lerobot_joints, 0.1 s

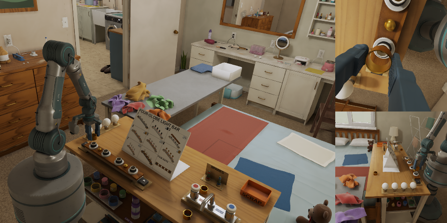R joints -20 15 140 0 24 -71, 350 113 924, 0 0 -100, -100 0 0, 41. Torso joints 187. Base. Camera -485 -1060 1863, 72 52 -46, 62 -78 7
{"j1.pos": -19.5, "j2.pos": 15.2, "j3.pos": 140.2, "j4.pos": -0.2, "j5.pos": 24.3, "j6.pos": -70.5, "grip.pos": 46, "t1.pos": 186.6, "forward.pos": 0.0, "left.pos": 0.0, "turn_left.pos": 0.0}

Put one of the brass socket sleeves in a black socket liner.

{"j1.pos": -19.6, "j2.pos": 17.8, "j3.pos": 140.6, "j4.pos": -0.3, "j5.pos": 21.3, "j6.pos": -70.4, "grip.pos": 37, "t1.pos": 186.6, "forward.pos": 0.0, "left.pos": 0.0, "turn_left.pos": 0.0}
